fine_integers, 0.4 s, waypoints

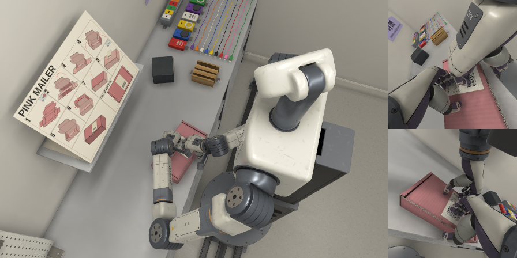R 310 -34 846, 1 0 -100, 98 -21 1, 59, tips 15 10 124, 21 84 125, 4 84 125, -13 84 122, -27 87 109. L 394 -32 847, 0 7 -100, -6 100 7, 51, tips 15 -14 124, 21 -81 125, 4 -79 125, -13 -81 122, -28 -83 109. Base. Camera 164 412 2122, 13 -40 -91, -94 -33 1
30995,-3384,84593,24420,19674,162,5860,1476,1014,12421,2117,8371,12542,378,8378,12534,-1267,8417,12184,-2717,8684,10935,39377,-3238,84692,-909,31375,1157,5105,1497,-1394,12449,2116,-8091,12541,401,-7907,12509,-1275,-8079,12169,-2765,-8255,10931,0,0,0

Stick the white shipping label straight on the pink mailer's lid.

28412,-2846,84242,24911,20088,-744,5999,1487,948,12419,2114,8426,12541,383,8438,12544,-1264,8464,12183,-2711,8689,10938,39358,-2985,84046,-928,31424,1466,5541,1519,-1412,12454,2101,-8038,12540,395,-8766,12710,-1278,-8063,12167,-2786,-8215,10904,3,66,1
